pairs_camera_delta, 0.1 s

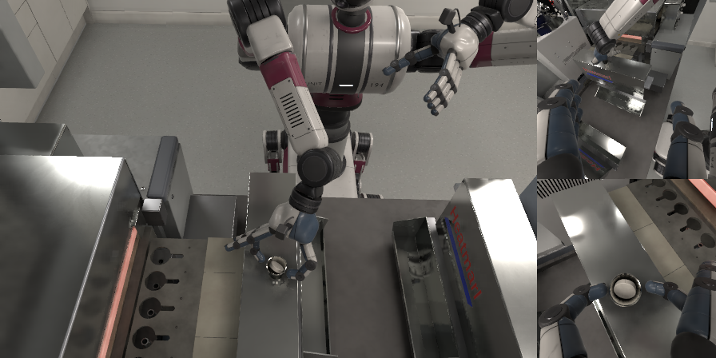R 12 182 836, -36 88 30, -88 -43 20, 49, tips 0 -35 131, 23 99 132, 0 33 132, -23 99 132. L 295 -195 850, -72 66 19, -37 -61 70, 126, tips 0 76 145, 23 -74 147, 0 -74 147, -23 -74 147. Camera 1825, 0 -60 -80

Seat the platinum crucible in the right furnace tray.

R: position x=+0 y=+1 z=+1 rotation rx=-1.5 ry=-0.8 rz=+0.6 grip=+1 thumb thumb_x=+0 thumb_y=-1 thumb_z=+0 index index_x=+0 index_y=+4 index_z=-3 middle middle_x=+0 middle_y=+0 middle_z=+0 ring ring_x=+0 ring_y=+4 ring_z=-3 | L: position x=+0 y=+0 z=+0
